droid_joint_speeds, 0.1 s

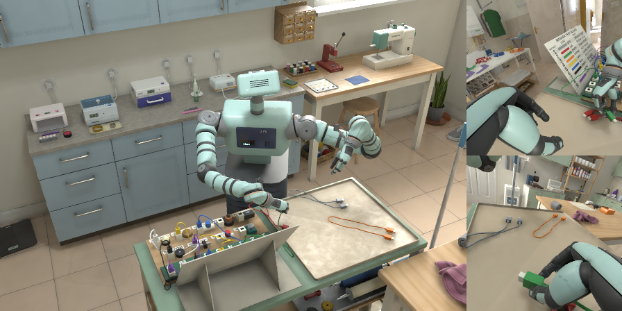R joints 83 12 -44 60 123 -92 14, 496 137 67, -48 12 -87, 23 97 1, 3, tips 13 28 104, 13 49 105, 5 38 53. L joints 26 75 31 118 131 -109 82, 429 334 243, 0 -50 -86, -100 0 0, 16, tips 13 -19 105, 12 -59 105, 5 -36 62. Torso joints 186. Base. Camera 1986 127 1320, -83 -11 -55, -11 99 -2

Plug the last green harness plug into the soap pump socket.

[0.45, 0.14, 0.09, 0.02, 0.32, -0.35, 0.26, 1.00, 0.001, 0.012, 0.000, 0.000, 0.000, 0.000, 0.000, 0.000, 0.000, 0.00, 0.00, 0.00, 0.00, 0.00, 0.00, 0.00, 0.80, 0.000, 0.000, 0.000, 0.000, 0.000, 0.000, 0.000, 0.000, 0.000, 0.000, 0.000, 0.000, 0.00]
